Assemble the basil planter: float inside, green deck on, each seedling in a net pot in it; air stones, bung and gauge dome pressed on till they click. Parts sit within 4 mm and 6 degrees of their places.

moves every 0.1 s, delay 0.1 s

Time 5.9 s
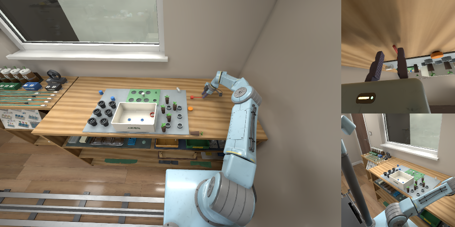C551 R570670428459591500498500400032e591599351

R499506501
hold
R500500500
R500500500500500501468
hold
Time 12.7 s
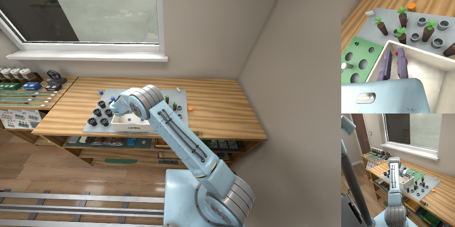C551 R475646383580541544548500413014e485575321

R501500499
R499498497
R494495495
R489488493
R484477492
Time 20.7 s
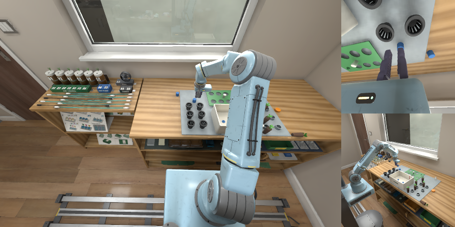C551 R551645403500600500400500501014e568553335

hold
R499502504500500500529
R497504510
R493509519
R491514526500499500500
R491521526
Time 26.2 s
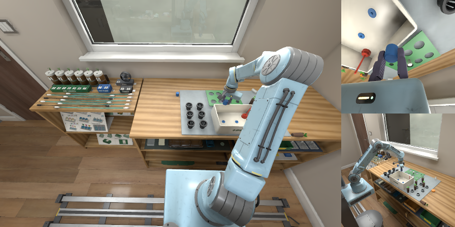C551 R595643388500600500420500560026e584546323

R539509474499515500500e519499487
R530519480500512500500
R521526486500508500500
R511526493500504500500
R504520497500502499500
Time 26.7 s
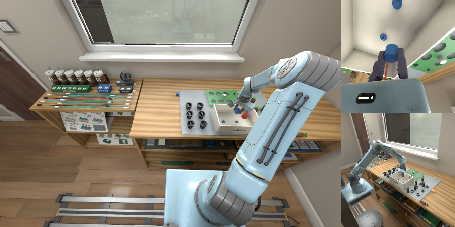C551 R612652377499600500435500576026e593546318

R501513499
R500507500
R500503500
hold
hold
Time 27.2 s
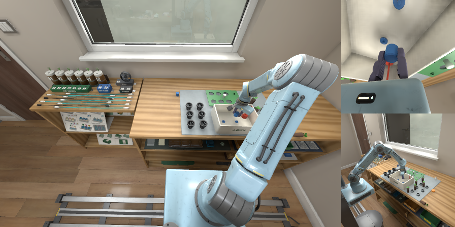C551 R612657377500600500436500577026e595549321

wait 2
R502502497
R505505493
R509509488
R511512486
R508513490
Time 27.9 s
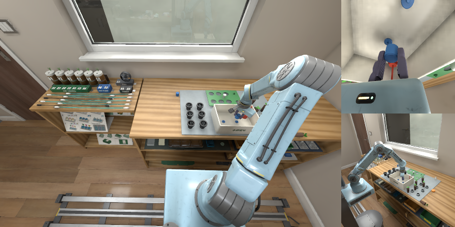C551 R615660373500600500436500577026e596550320

R503513496
R500511499
R500509500
R500508500
R500508500
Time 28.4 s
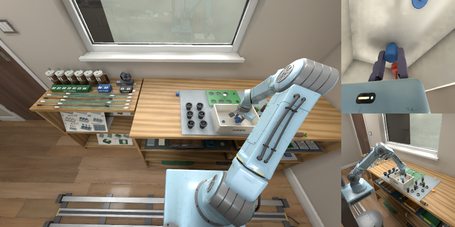C551 R617666372500600500436500577026e599553322

R500507500
R500509500
hold
hold
R499503500
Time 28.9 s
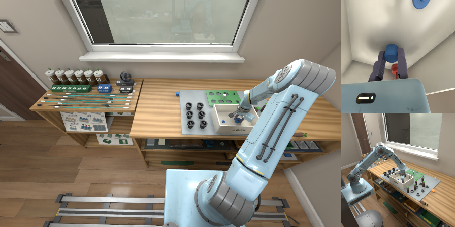C551 R617667372501600500436501577026e599554323

R499499500
R499498500
hold
hold
R499499500500500501510
R499500501
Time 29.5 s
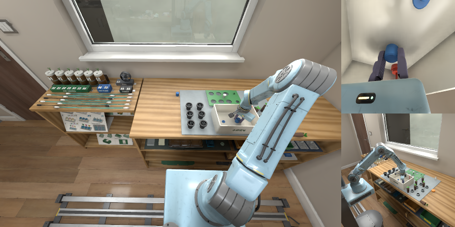C551 R617667371500600500436500577026e599553322

hold
R499500501
R499495501
R500487501
R499475501
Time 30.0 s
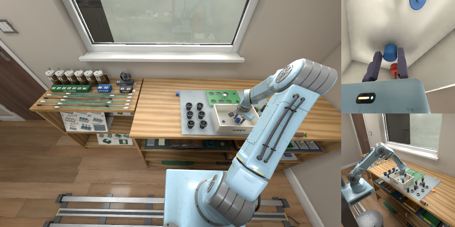C551 R616665372500600500436500577036e599553322

R497465503
R489459508500498499500
R479459514501496499500e482481490
R467470521501495499500e481489498
R461484525501494499507
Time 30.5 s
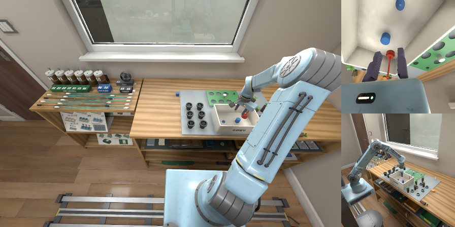C551 R609646377501600501433500574036e592544316

R455495529501494500500
R454501529501493500500
R455503529502493499500
R454503529502493499500
R454503529502493499500
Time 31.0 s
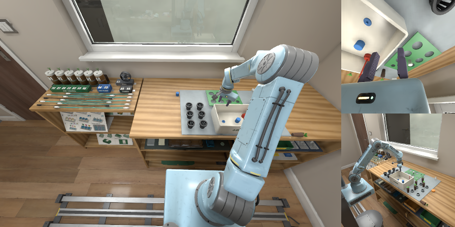C551 R585643392502600504424499565043e580544323

R454504530502493499500
R455503529501494499500
R454503529501494499500
R455504529502493499500
R455503529502493499500
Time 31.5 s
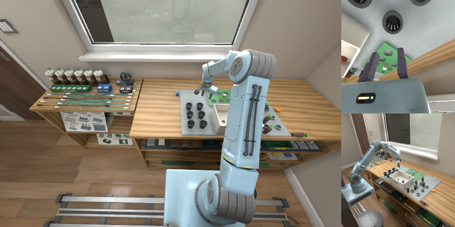C551 R559645408503600506417499555043e567552334

R454503529502493499500e477521519
R454503530502493499500
R455503529502494499500
R454504529502493499500
R455507529502493499500
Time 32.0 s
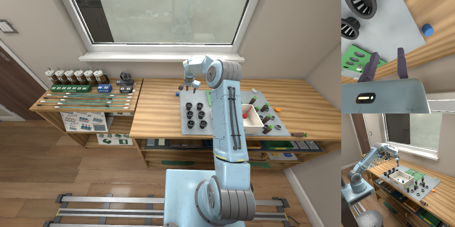C551 R534647424505599510410500544043e552564345

R457511528502494500500
R465520523501495500500
R474528517501496499500
R485530510
R493524504501499500500
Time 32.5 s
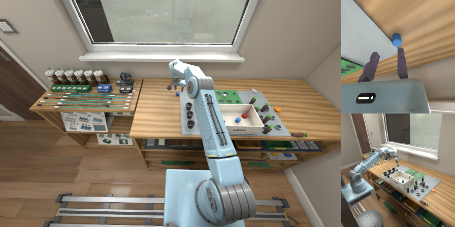C551 R515657436505599512406501535043e537586353

R499516502
R500509501
R500504500
hold
hold
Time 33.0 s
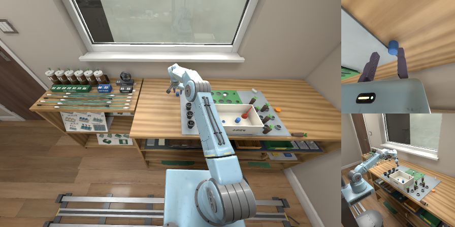C551 R514663437505599513406500535043e535591355

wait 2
R501501504
R502503508
R502509510
R503514509
R503515505
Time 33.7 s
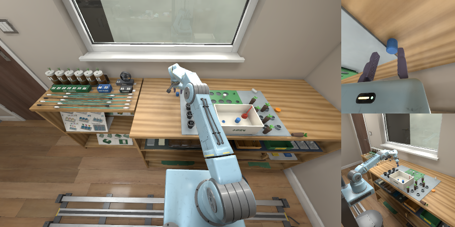C551 R515665440505599513406500535043e534597356

R502514501
R501509500
R500506500
hold
R500501500
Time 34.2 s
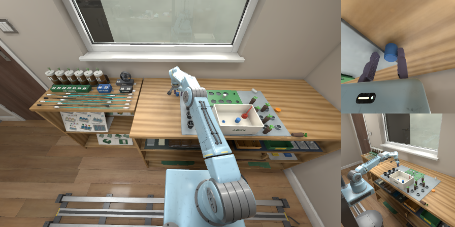C551 R516671441505599513406500535043e534603357

R500500500500500500476
hold
hold
hold
hold
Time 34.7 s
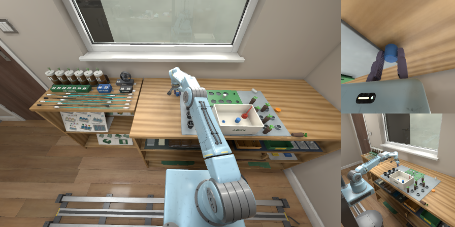C551 R516671441505599513406500535027e534603357

hold
hold
R500500500500500500490
hold
hold
hold
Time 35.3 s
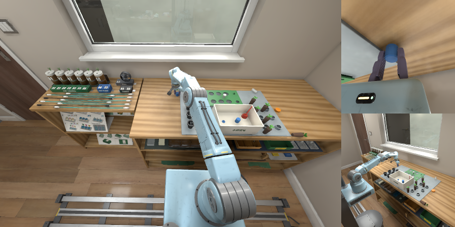C551 R516671441505599513406500535026e534603357

hold
R500494500
R501487500
R504475497500501500500
R509467494500504500500
R518467486500508500500
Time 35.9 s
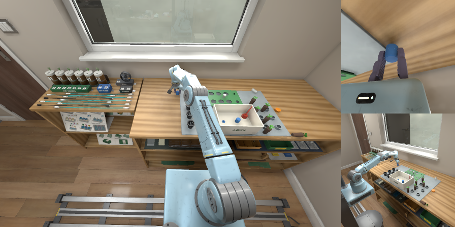C551 R517666440505599513406500535026e535598356

R526474479500511500500
R533480473500514500500e526450485
R539485469499517500500
R542488467499519500500
R543489466499519500500
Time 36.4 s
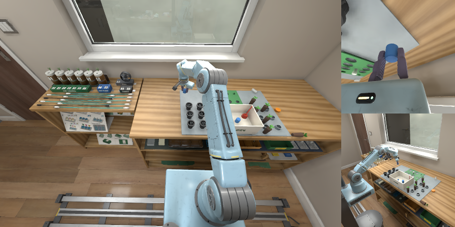C551 R532652428507599512417499556026e547572349

R542490466499518500500
R543490467499519500500
R542489467500519499500
R542489467500518499500
R542489466499518500500
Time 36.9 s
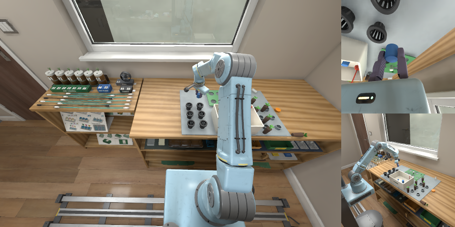C551 R555647410511599509442499582026e557553337

R544489466499519500500
R543490467499519500500e517481478
R542490466500519500500e517483478
R543495466500519500500e515486481
R541502467499518500500e514491486
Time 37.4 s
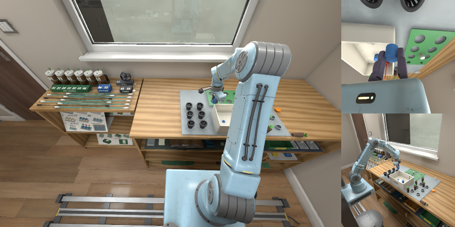C551 R579641391513599504474500597026e565541325

R535515472499516500500
R526527479500511500500
R515531488500507500500
R507528494
R502519498
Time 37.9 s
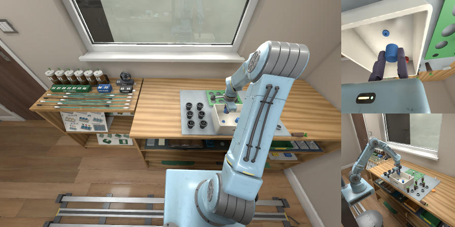C551 R595650378513599500499500600026e572542323

R500512499
R500505500
R500502500
hold
hold
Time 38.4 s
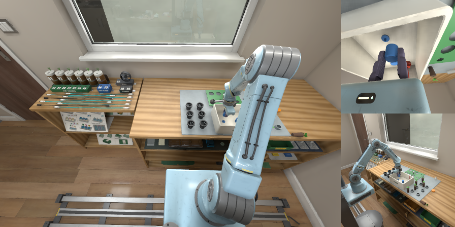C551 R596657378513599500500500600026e573545327

hold
R500502497
R500506493
R500511489
R500514488
R500514491
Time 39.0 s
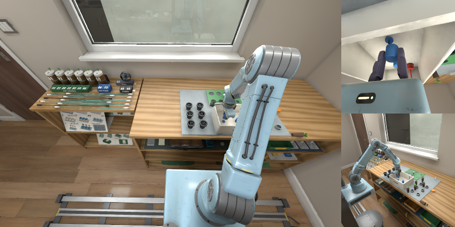C551 R596660374513599500500500600026e573545327

R500512496
R500509499
R500508500
R500508500
R500507500
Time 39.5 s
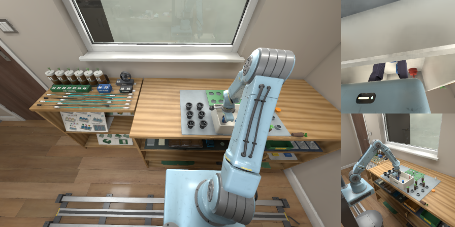C551 R596666373513599500500500600026e574548329

R500508500
R500510500
hold
hold
R500504500
